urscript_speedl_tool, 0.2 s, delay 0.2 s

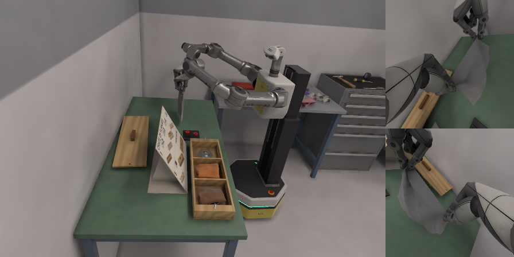R -53 608 1671, 0 100 0, -90 0 -43, 0, tips 17 42 135, 18 53 135, 7 48 68, -11 47 61. L -33 608 1494, 0 100 0, 88 0 -48, 0, tips 17 -44 135, 19 -56 136, 7 -49 67, -11 -47 60. Base. Camera 866, 4 51 86, 100 -7 0

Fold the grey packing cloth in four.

speedl(in_tool([0.000, 0.000, 0.000, 0.00, 0.00, 0.00]), a=5) # right
rq_move(255) # right
set_thumb([0.000, 0.000, 0.000]) # right
set_index([0.000, 0.000, 0.000]) # right
set_middle([0.000, 0.000, 0.000]) # right
set_ring([0.000, 0.000, 0.000]) # right
speedl(in_tool([0.000, 0.000, 0.000, 0.00, 0.00, 0.00]), a=5) # left
rq_move(255) # left
set_thumb([0.000, 0.000, 0.000]) # left
set_index([0.000, 0.000, 0.000]) # left
set_middle([0.000, 0.000, 0.000]) # left
set_ring([0.000, 0.000, 0.000]) # left
set_base([0.000, 0.000, 0.00])
